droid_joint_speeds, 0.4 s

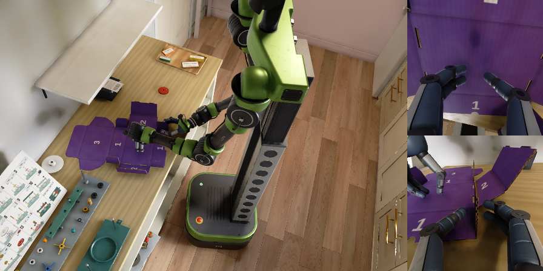R joints -14 -30 88 121 -31 -30, 413 -124 892, 96 -1 -29, -1 -100 0, 30, tips 0 -24 145, 12 23 147, -12 23 147. L joints -18 12 77 39 -77 103, 520 7 889, 2 0 -100, -1 -100 0, 30, tips 0 24 145, 12 -23 147, -12 -23 146. Torso joints 771. Base. Camera 286 1043 2434, -5 -59 -80, -99 -4 9

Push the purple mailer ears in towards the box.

[0.02, -0.01, 0.01, -0.05, -0.03, 0.03, 0.84, 0.000, 0.011, 0.000, 0.000, -0.011, -0.001, 0.000, -0.011, -0.001, 0.00, 0.00, -0.07, 0.01, 0.05, -0.05, 0.76, 0.000, 0.000, 0.000, 0.000, 0.000, 0.000, 0.000, 0.000, 0.000, 0.000, 0.000, 0.000, 0.000]
